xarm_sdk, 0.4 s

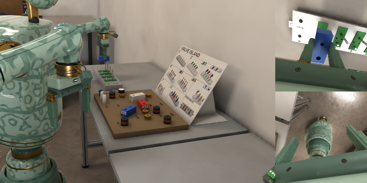R 311 -340 182, 0 0 -100, -50 -86 0, 110. L 223 714 103, 1 0 -100, 36 -93 0, 31. Base. Camera 531 -1057 520, -5 94 -34, 100 6 3
right.set_servo_cartesian([310.7, -340.1, 182.1, -179.9, -0.1, -30.3])
right.set_gripper_position(850)
left.set_servo_cartesian([222.7, 714.1, 102.7, 179.8, -0.7, 21.3])
left.set_gripper_position(241)
base.move(0.0, 0.0, 0.0)

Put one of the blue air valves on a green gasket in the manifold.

right.set_servo_cartesian([310.7, -340.3, 182.0, -179.9, 0.0, -30.3])
left.set_servo_cartesian([222.3, 713.5, 90.4, 179.8, -0.6, 21.3])
left.set_gripper_position(163)
base.move(0.0, 0.1, 0.0)
